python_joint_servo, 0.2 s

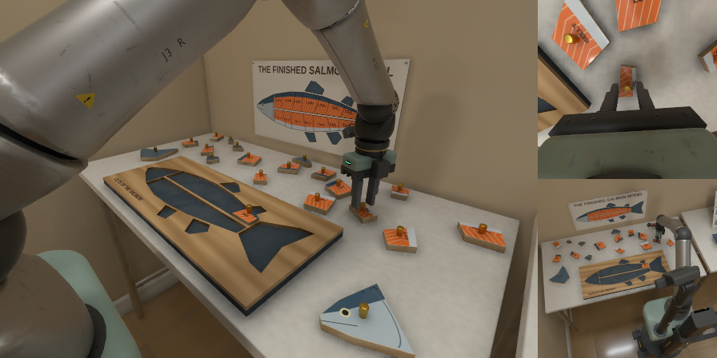R joints 14 49 12 81 -11 52 -66, 648 -71 860, 0 0 -100, 92 -40 0, 32. Torso joints 503. Base. Camera 108 -300 1172, 64 64 -42, 70 -71 -2
arm.servo_j([0.246, 0.848, 0.205, 1.410, -0.194, 0.903, -1.150])
arm.gripper.move(0.032)
torso.move(0.503)
base.move(0.000, 0.000, 0.000)

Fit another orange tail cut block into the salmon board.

arm.servo_j([0.245, 0.860, 0.203, 1.412, -0.197, 0.887, -1.148])
